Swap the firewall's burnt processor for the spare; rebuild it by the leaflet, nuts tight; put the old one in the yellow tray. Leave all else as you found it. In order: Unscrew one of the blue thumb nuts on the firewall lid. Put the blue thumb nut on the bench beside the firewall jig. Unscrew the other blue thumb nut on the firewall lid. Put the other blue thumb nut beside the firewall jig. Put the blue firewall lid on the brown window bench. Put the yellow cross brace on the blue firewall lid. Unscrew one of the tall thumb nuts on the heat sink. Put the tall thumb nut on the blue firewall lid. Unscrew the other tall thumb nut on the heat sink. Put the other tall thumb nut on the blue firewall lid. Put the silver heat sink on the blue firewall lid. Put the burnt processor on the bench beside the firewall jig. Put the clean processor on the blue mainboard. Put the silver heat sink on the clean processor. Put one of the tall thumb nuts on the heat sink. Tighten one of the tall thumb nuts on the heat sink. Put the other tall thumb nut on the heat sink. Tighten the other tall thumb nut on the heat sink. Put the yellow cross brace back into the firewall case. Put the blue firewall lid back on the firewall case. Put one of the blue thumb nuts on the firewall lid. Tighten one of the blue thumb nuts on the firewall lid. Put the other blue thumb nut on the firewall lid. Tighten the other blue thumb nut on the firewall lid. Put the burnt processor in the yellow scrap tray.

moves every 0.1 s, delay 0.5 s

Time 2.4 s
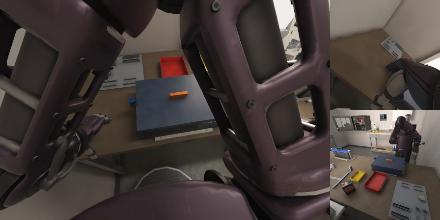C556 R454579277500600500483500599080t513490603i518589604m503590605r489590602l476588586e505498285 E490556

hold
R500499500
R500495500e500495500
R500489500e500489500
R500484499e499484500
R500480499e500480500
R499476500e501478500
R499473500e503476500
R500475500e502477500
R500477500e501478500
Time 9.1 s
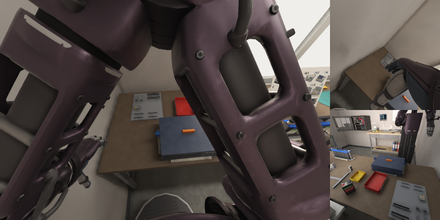C548 R452581273500600500479500598080t513490603i518589604m503590605r489589602l476588586e503500283 E488548

Rr500500497l500500492
Rr500500498l500500498
R500501499499501500500r500500498l500500499
R502504497494505502500r500500498e503501503
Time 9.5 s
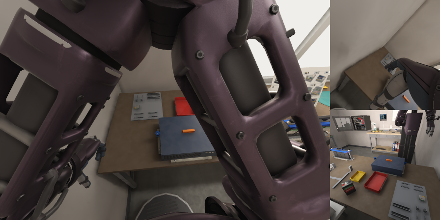C548 R452581273500600500479500598080t513490603i520589604m505590605r491534567l482533569e503500283 E488548

R504508494487512504500r500500498e506501507
R507511491479521507500l500501499e510502512
R507512487471530509500e514504516
R505511483465539510500r500500499e518506519
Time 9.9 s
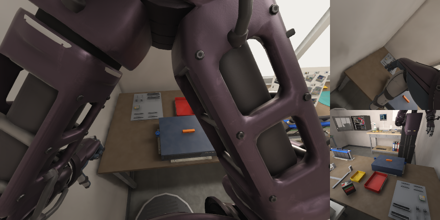C548 R452581273500600500480500598080t513489603i520589604m505590605r492534558l482532552e503500284 E488548

R501507481459549510500e522509522
R495501482454558510500e525511525
R488493488450568508500e529514527
R482487500445576505500e532517527
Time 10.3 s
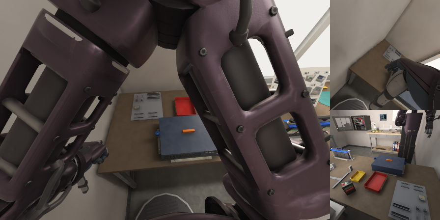C548 R454585269490597478501522598080t513489603i520589604m505590605r492534556l482533550e507502288 E488548

R477484517441583501500e535520527
R476484537438587498500e536523525
R482490556436588496500
R493501573435589494500
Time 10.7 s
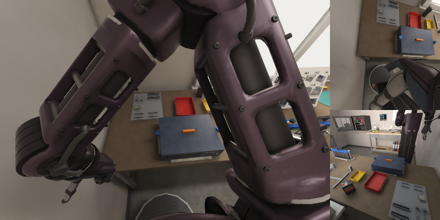C548 R452586261446568450551574544080t513489603i520589604m505590605r492534556l482533550e516506298 E488548

R508514584436588494500
R525527585439585494500
R541539580443582495500e535526510
R554547569449578496500e533526507
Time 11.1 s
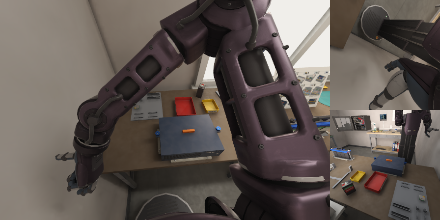C548 R441579273409542502524555420080t513489603i520589604m505590605r492534555l482533550e531515308 E488548

R561550554457571496500e529523504
R563548538465563495500e525518501
R558541523473553494500e520515500
R550534513480543494500e515513500
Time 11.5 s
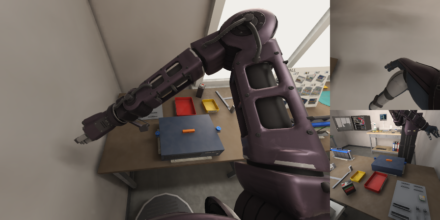C548 R449587308452576544419480445080t513489603i520589604m505590605r492534555l482533550e546526313 E488548

R539525506486532495500e511508499
R524515502492520496500e506505500
R510506499497509498500e502503500
hold
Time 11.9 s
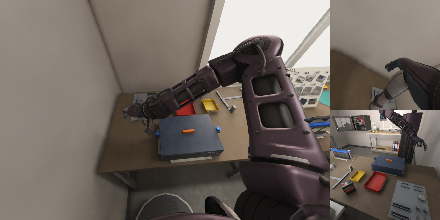C548 R475608328490598517415483550080t513489603i520589604m505590605r492534555l482533550e557534314 E488548

R499500499
hold
hold
hold
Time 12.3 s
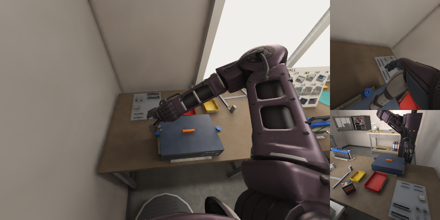C548 R490618330500600500442500581080t513489603i520589604m505590605r492534555l482533550e560537314 E488548

hold
R498499498
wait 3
R499501499500507500500t500508501i500490501m500492500e500508502
R499504499500514500500t500512501i500485501m500488500e498517504
